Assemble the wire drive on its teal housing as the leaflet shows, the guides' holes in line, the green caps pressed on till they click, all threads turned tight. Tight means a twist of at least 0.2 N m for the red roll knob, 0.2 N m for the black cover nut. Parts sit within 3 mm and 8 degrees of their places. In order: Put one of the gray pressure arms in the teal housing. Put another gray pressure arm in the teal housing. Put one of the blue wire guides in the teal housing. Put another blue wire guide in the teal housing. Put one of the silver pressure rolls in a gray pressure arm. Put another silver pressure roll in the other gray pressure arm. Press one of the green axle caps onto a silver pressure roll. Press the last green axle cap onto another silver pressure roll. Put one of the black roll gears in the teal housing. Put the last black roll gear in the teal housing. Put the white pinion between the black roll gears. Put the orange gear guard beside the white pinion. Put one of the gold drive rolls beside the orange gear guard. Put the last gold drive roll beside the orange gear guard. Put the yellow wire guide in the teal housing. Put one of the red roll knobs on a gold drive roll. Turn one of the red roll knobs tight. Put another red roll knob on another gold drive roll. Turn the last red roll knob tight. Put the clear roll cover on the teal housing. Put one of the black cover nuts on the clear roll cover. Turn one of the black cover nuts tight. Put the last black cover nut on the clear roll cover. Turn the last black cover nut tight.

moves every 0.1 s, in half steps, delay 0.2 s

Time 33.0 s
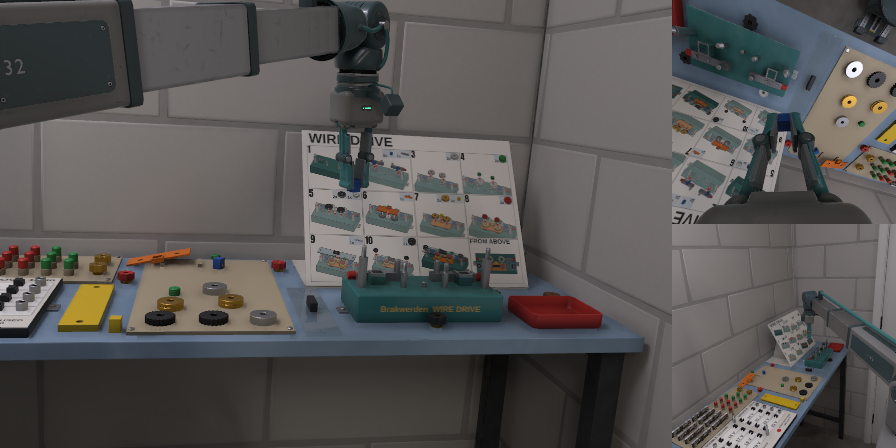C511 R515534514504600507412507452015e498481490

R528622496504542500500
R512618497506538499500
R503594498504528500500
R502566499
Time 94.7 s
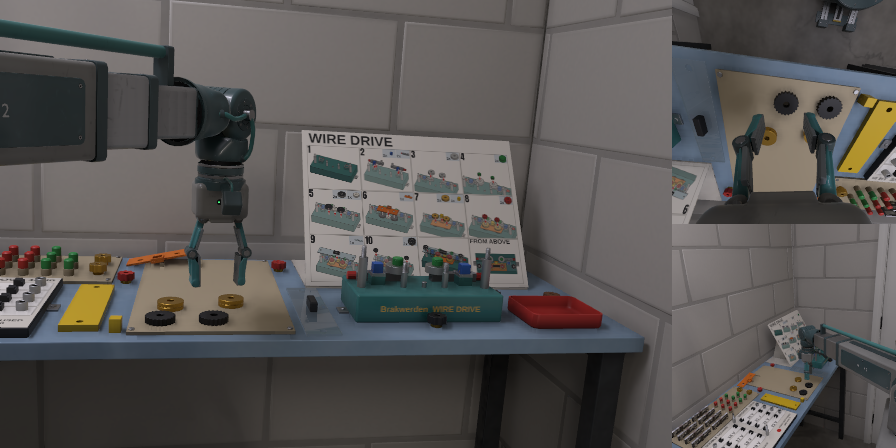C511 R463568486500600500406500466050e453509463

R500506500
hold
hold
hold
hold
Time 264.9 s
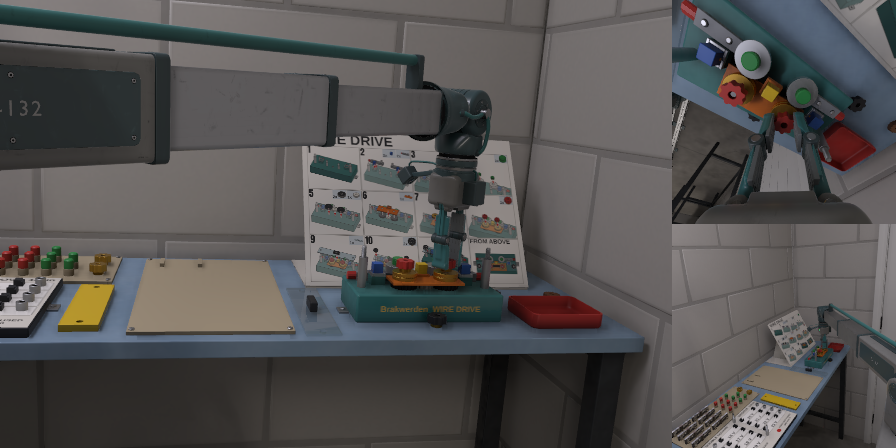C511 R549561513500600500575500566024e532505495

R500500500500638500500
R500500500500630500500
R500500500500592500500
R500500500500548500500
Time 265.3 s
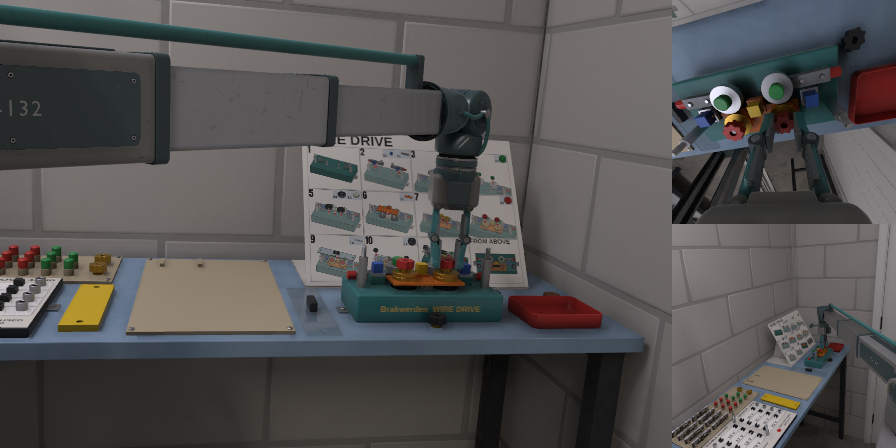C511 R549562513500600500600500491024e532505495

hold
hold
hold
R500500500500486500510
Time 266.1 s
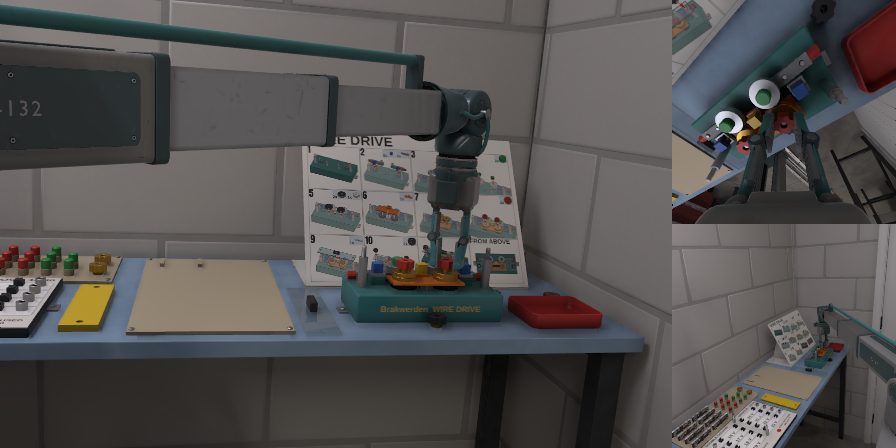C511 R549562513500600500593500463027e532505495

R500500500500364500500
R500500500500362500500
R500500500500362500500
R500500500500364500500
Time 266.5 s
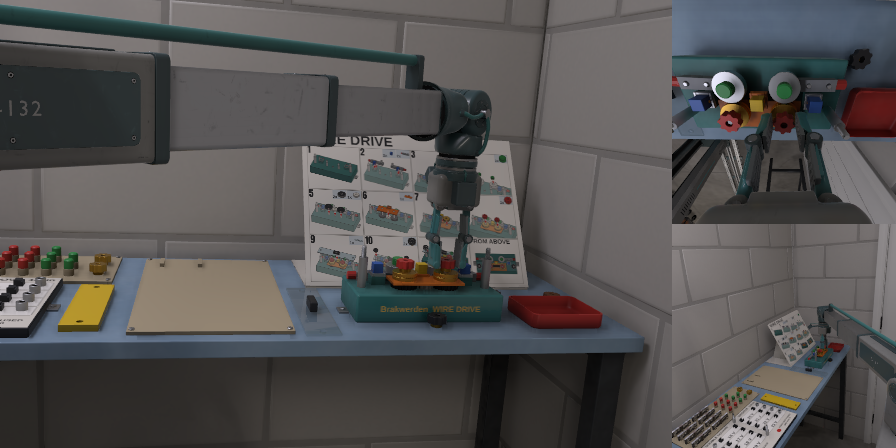C511 R549562513500600500594500534030e532505495

R500500500500364500500
R500500500500362500500
R500500500500362500500
R500500500500362500500
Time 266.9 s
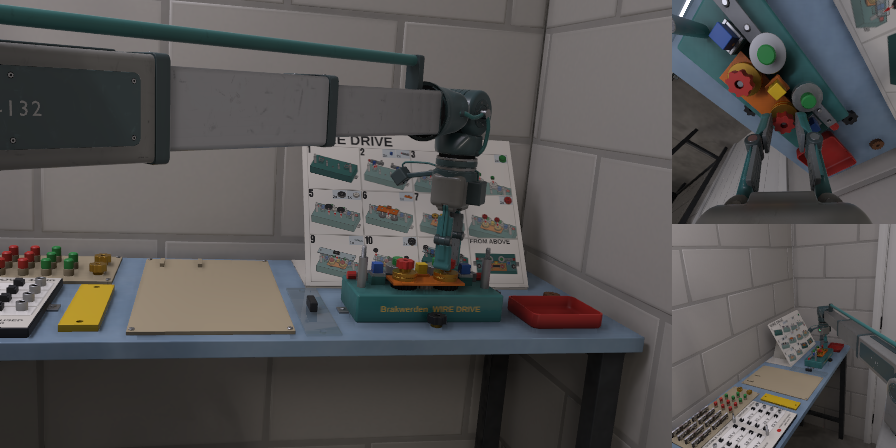C511 R549562513500600500531500595030e532505495

R500500500500364500500
R500500500500364500500
R500500500500364500500
R500500500500362500500
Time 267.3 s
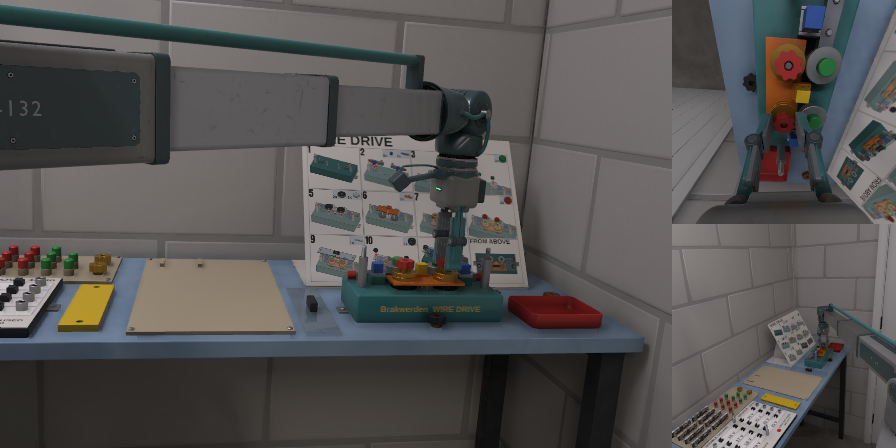C511 R549562513500600500462500592030e533505495

R500500500500362500500
R500500500500362500500
R500500500500362500500
R500500500500362500500
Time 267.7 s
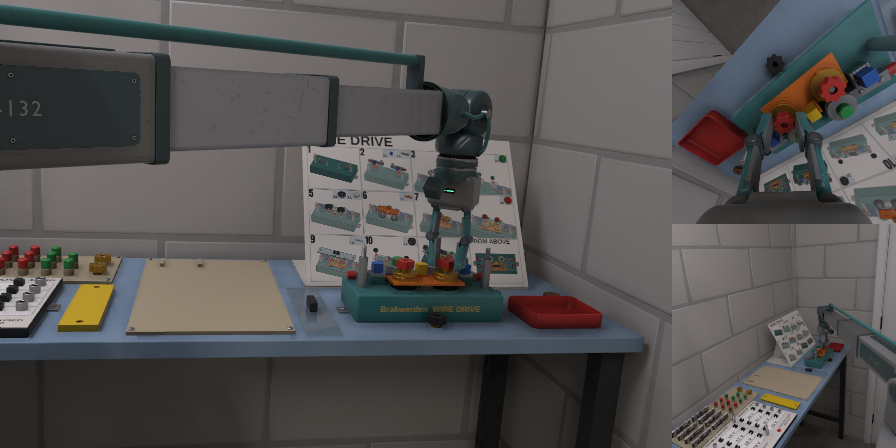C511 R549562513500600500407500536030e533505495

R500500500500364500500
R500500500500364500500
R500500500500364500500
R500500500500362500500
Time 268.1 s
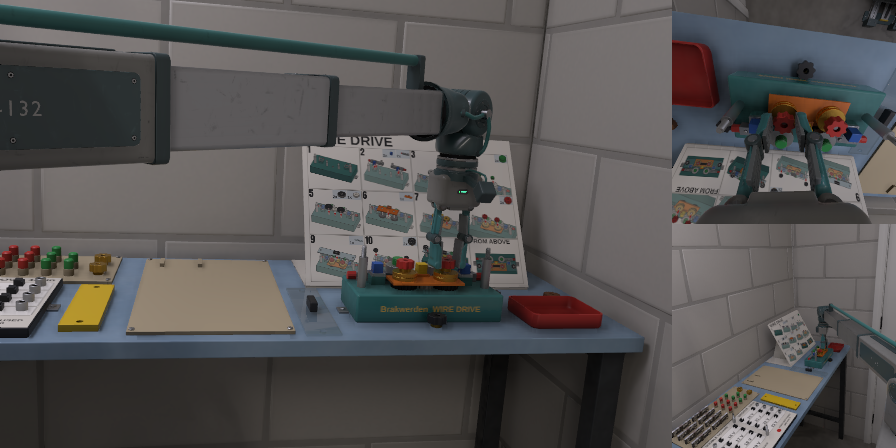C511 R549562513499600500409500458030e533505495

R500500500500362500500
R500500500502362499500
R500500500502362499500
R500500500500364500500
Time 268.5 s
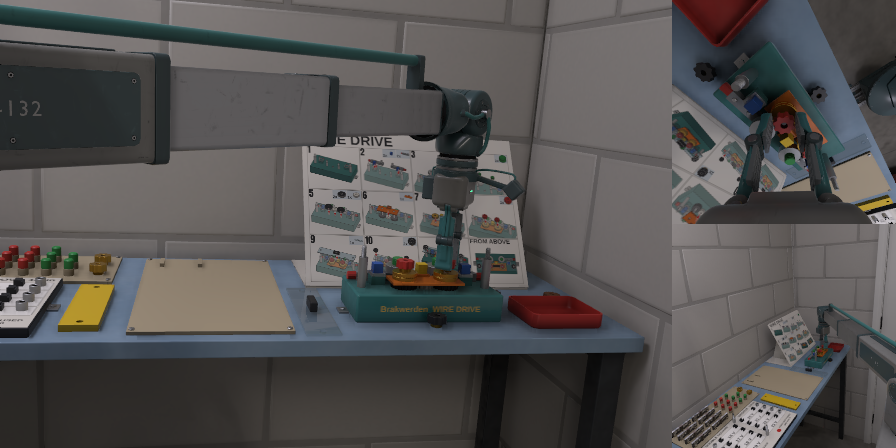C511 R549562513500600500468499405030e533505495

R500500500500370500500
R500500500500408500500
R500500500500450500500
hold
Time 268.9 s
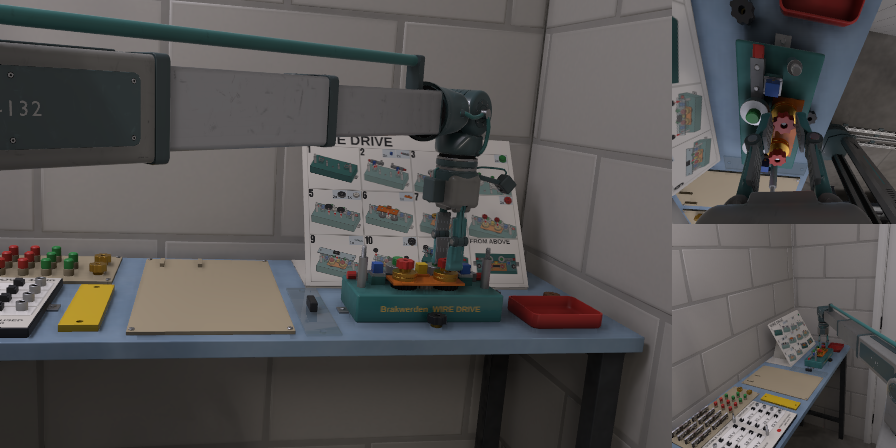C511 R549562513500600500544500410030e533505495

hold
hold
R500500500500516500470
R500500500500536500500
R500500500500574500500
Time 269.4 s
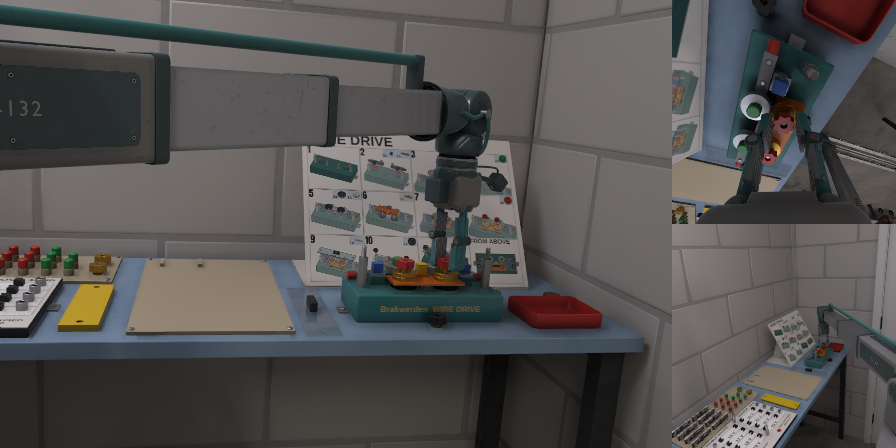C511 R549562513500600500556500417030e533505495

R500500500500606500500
R500500500500628500500
R500500500500634500500
R500500500500636500500
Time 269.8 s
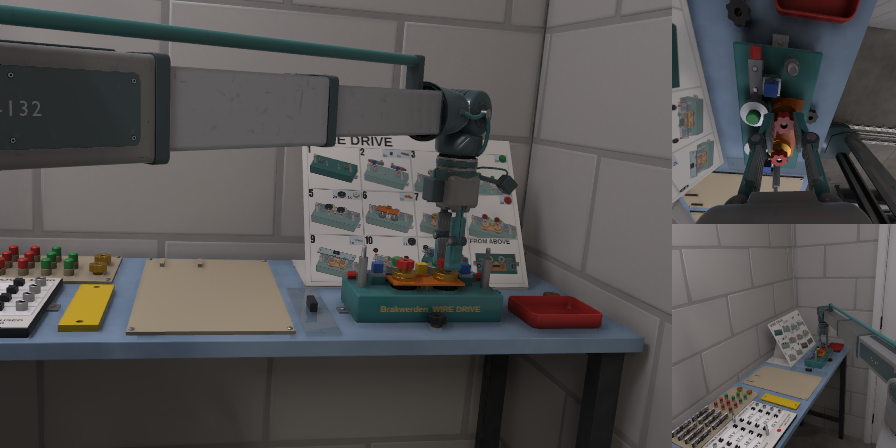C511 R549562513500600500524500403024e533505495

R500500500500636500500
R500500500500638500500
R500500500500638500500
R500500500500638500500
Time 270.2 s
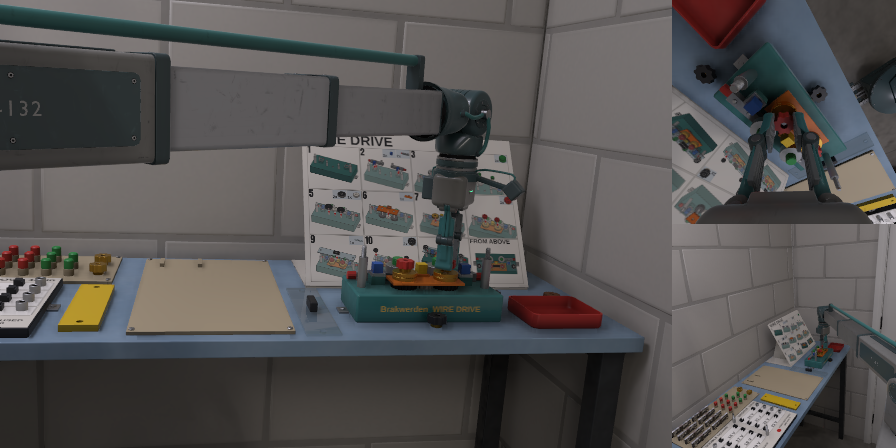C511 R549562513500600500448500415023e533505495

R500500500500638500500
R500500500500636500500
R500500500500636500500
R500500500500636500500
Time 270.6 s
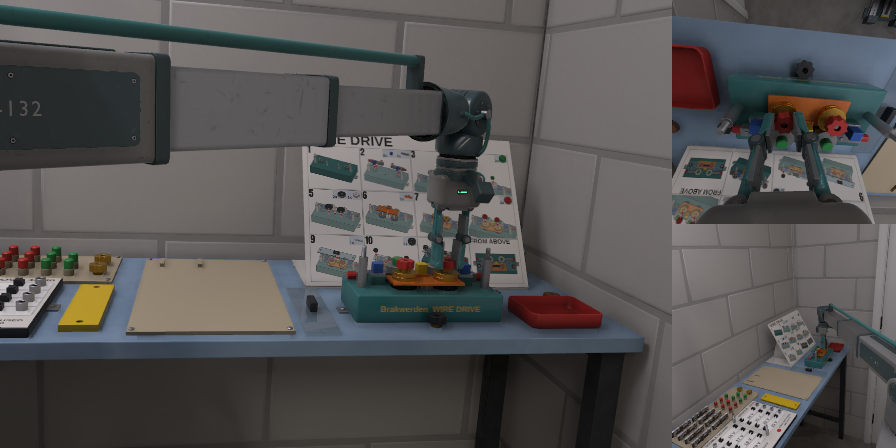C511 R549562513500600500402500479023e533505495

R500500500500638500500
R500500500500638500500
R500500500500638500500
R500500500500638500500
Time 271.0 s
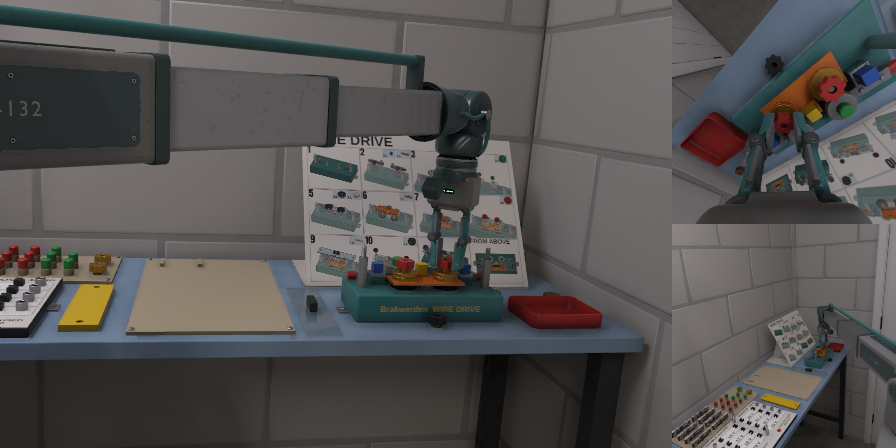C511 R549562513500600500423500564023e533505495

R500500500498638501500
R500500500498638501500
R500500500500636500500
R500500500499636498500
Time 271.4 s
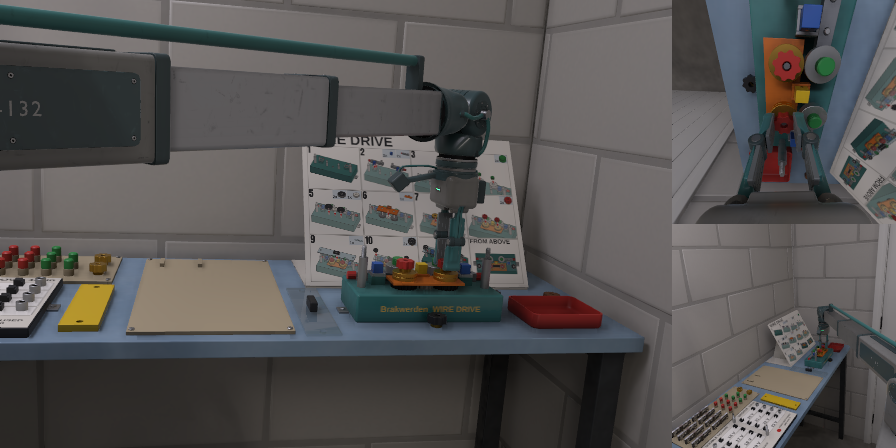C511 R549562513500600500484500599023e532505495

R500500500499638498500
R500500500500638500500
R500500500500638500500
R500500500500636500500
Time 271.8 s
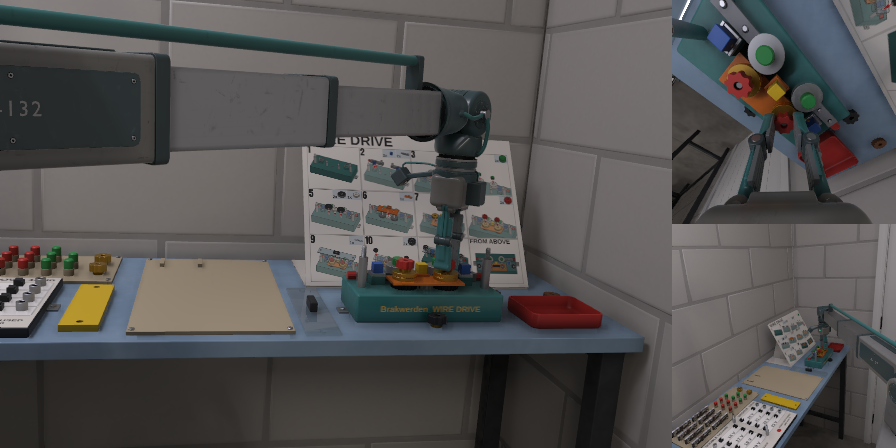C511 R549562513500600500560500580023e532505495

R500500500500638500500
R500500500500638500500
R500500500500630500500
R500500500500592500500
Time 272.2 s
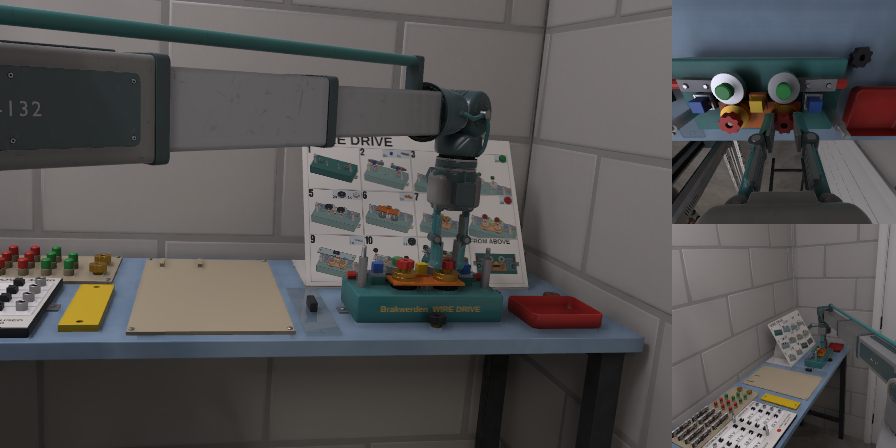C511 R549562513500600500599500512023e532505495

R500500500500548500500
R500500500500516500500
hold
hold
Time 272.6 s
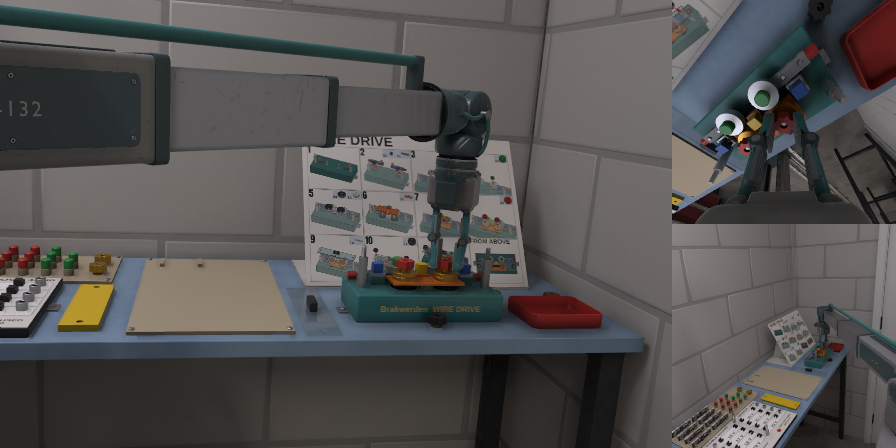C511 R549562513500600500589500454023e533505495

R500500500500484500510
R500500500500464500506
R500500500500428500500
R500500500500398500500
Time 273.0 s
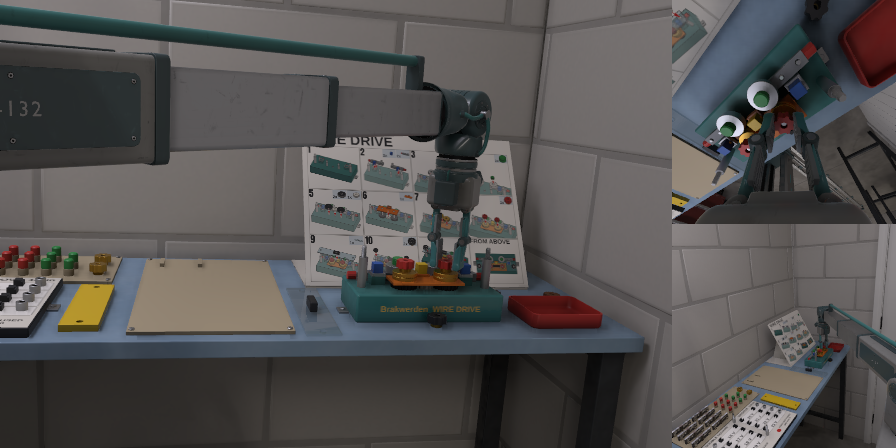C511 R549562513500600500589500454023e533505495

R500500500500376500500
R500500500500370500500
R500500500500368500500
R500500500500366500500
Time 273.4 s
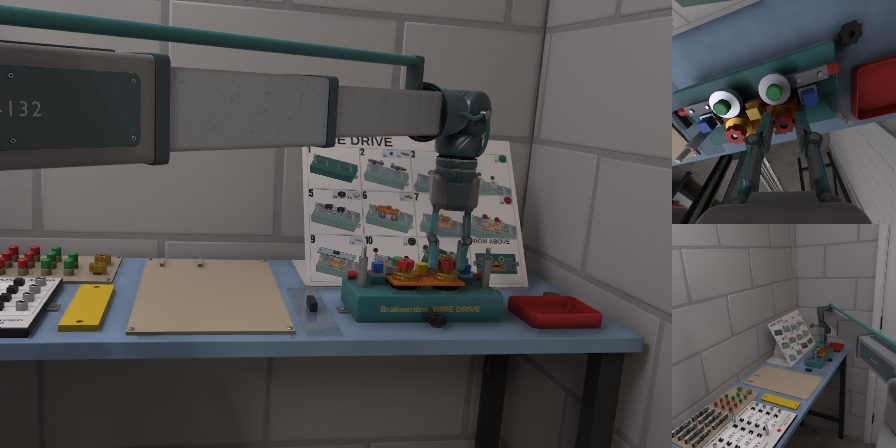C511 R549562513500600500599500513029e532505495

R500500500500366500500
R500500500500366500500
R500500500500366500500
R500500500500366500500
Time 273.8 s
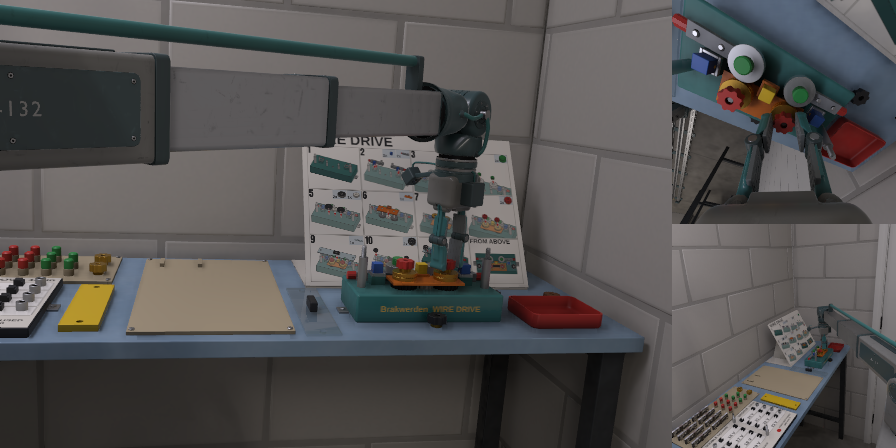C511 R549562513500600500568500573029e532505495

R500500500500366500500
R500500500500368500500
R500500500500368500500
R500500500500366500500
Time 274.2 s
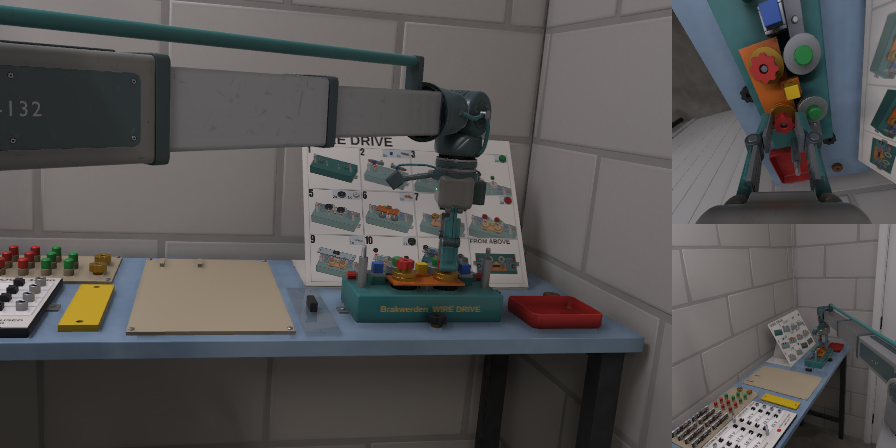C511 R549562513500600500496500600029e532505495

R500500500500366500500
R500500500500366500500
R500500500500366500500
R500500500500366500500
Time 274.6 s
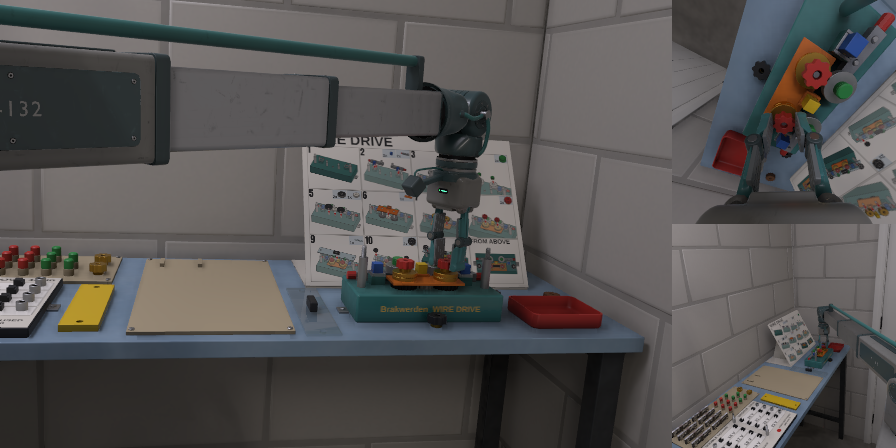C511 R549562513500600500427500568029e532505495

R500500500500366500500
R500500500500368500500
R500500500500368500500
R500500500500366500500
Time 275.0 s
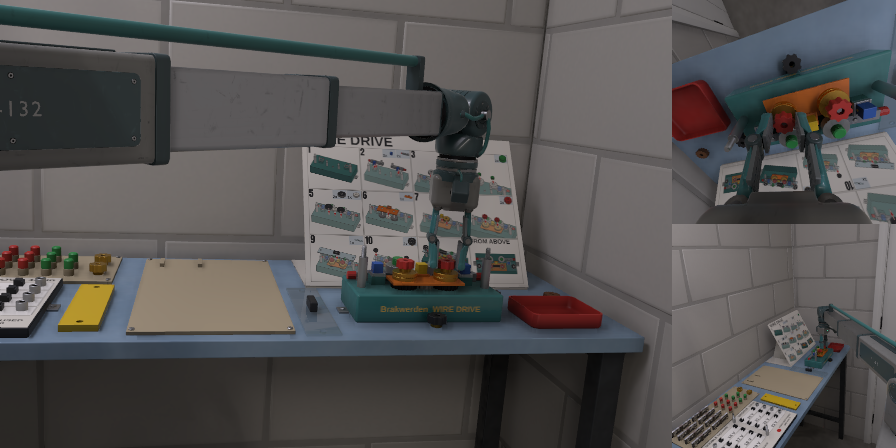C511 R549562513500600500401500486029e533505495

R500500500500366500500
R500500500500374500500
R500500500500410500500
hold
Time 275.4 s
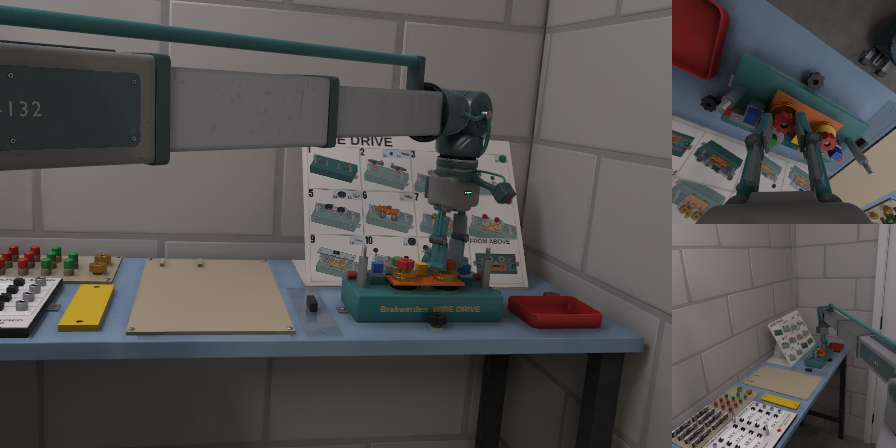C511 R549562513499600500440500420029e533505495

hold
hold
hold
R500500500500516500471
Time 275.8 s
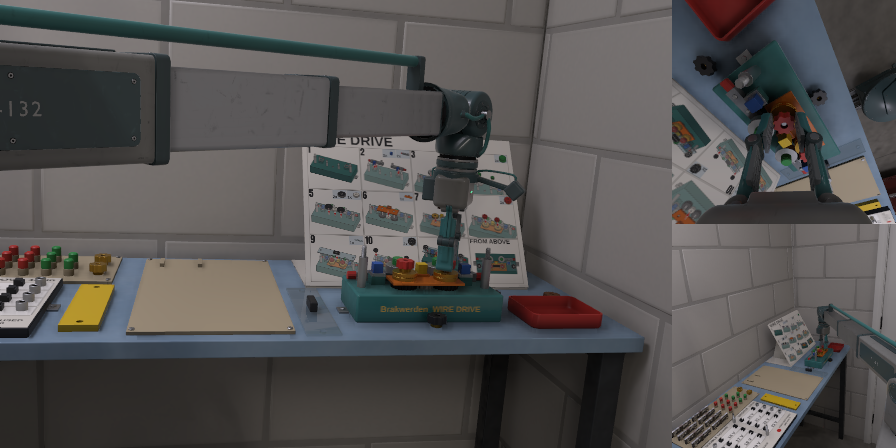C511 R549562513499600500466500406029e533505495

R500500500500536500500
R500500500500570500500
R500500500500602500500
R500500500499624498500
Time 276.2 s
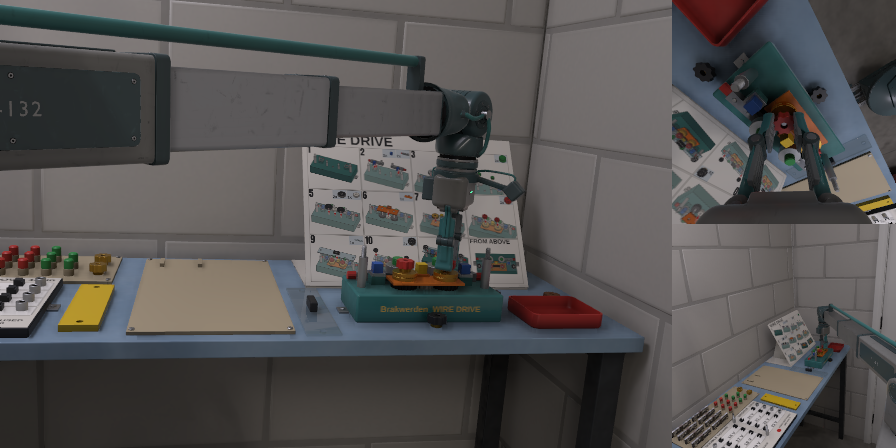C511 R549562513499600500450500414024e533505495

R500500500499632498500
R500500500500632500500
R500500500500632500500
R500500500500634500500
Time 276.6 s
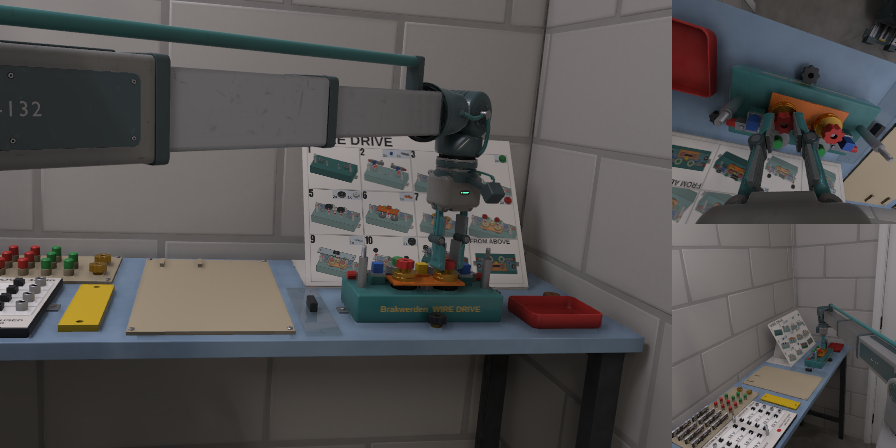C511 R549562513500600500408500461023e533505495

R500500500500634500500
R500500500500634500500
R500500500500634500500
R500500500500634500500
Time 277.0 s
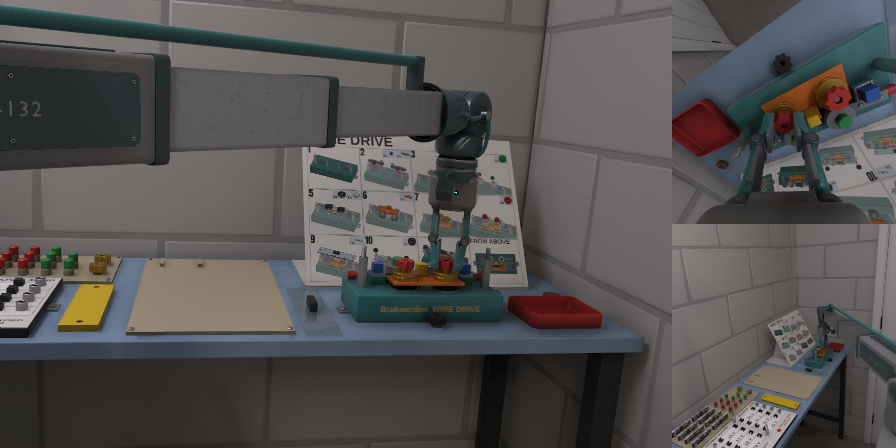C511 R549562513500600500407500538023e533505495

R500500500500634500500
R500500500500632500500
R500500500500632500500
R500500500500634500500
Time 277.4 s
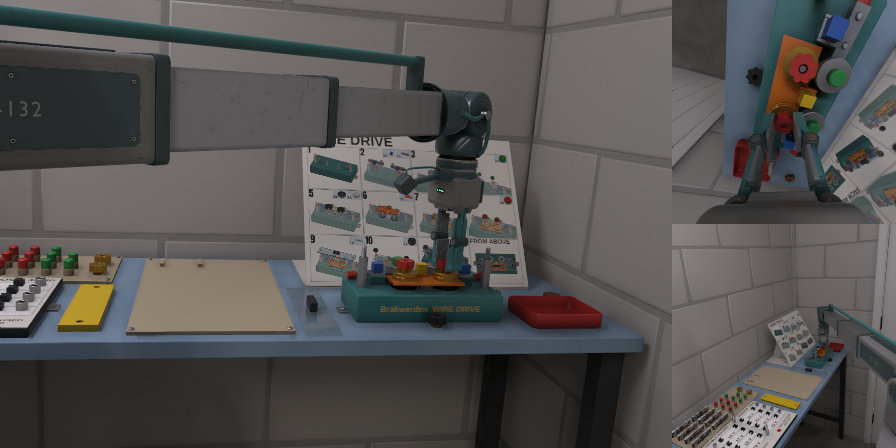C511 R549562513500600500461500592023e533505495

R500500500500634500500
R500500500500634500500
R500500500500630500500
R500500500500606500500
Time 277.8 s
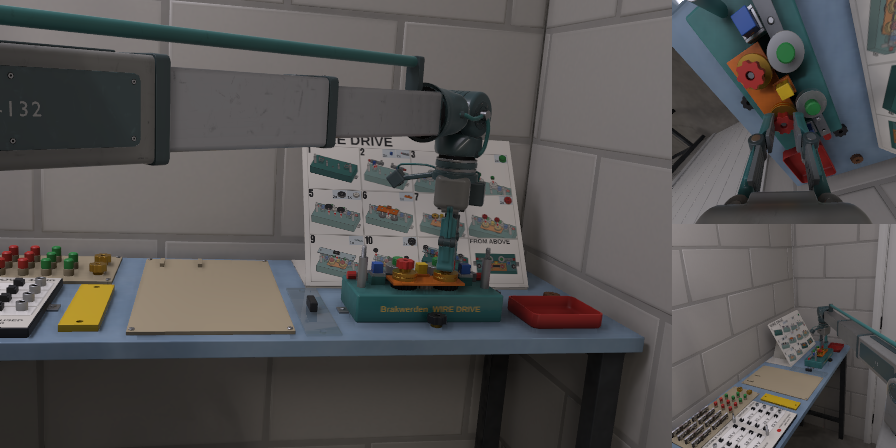C511 R549562513500600500546500589023e532505495

R500500500500474500500
hold
hold
hold
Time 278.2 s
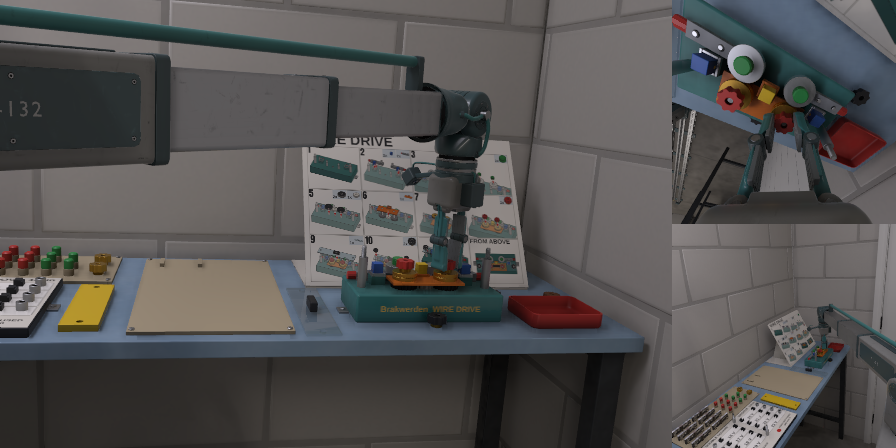C511 R549562513500600500569500572024e532505495

hold
R500500500500498500510
R500500500500500500507
hold
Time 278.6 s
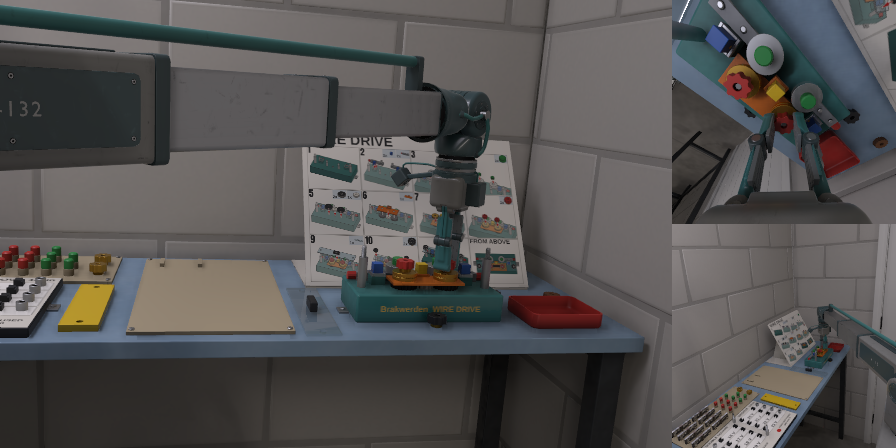C511 R549562513500600500553500585023e532505495

R500500500500500500500
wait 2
R498482501500498500500
R493464500500496500521
R472444495500486500500
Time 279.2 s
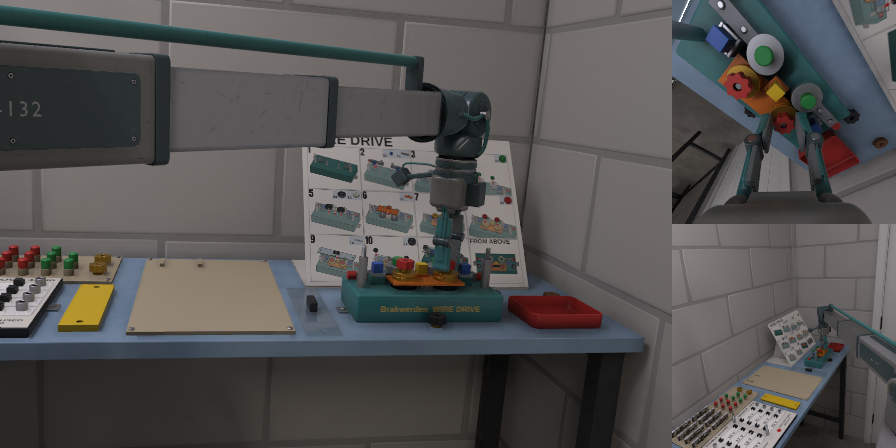C511 R549562513500600500552500585030e532505495

R445438493500474500500
R412448488500464500500
R388462486500460500500
R373480484500458500500
